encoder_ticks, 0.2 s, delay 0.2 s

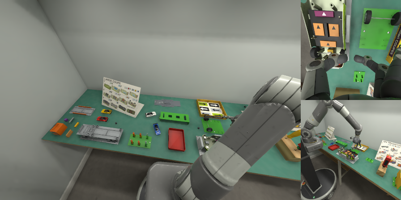R joints 44 34 -7 98 -12 61 -66, 419 -423 125, -4 3 -100, 100 -6 -4, 16, tips 0 -21 158, 30 124 157, 0 19 160, -30 125 157. Torso joints 741. Base. Camera 20 162 812, 70 5 -71, 8 -100 0
2545,2429,1963,3158,1914,2742,1301,16,0,-21,158,30,124,157,0,19,160,-30,125,157,741,0,0,2048

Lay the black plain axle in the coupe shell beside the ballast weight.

2510,2470,2023,3094,1985,2770,1336,16,0,-21,158,30,123,157,0,18,160,-30,125,157,741,0,0,2048
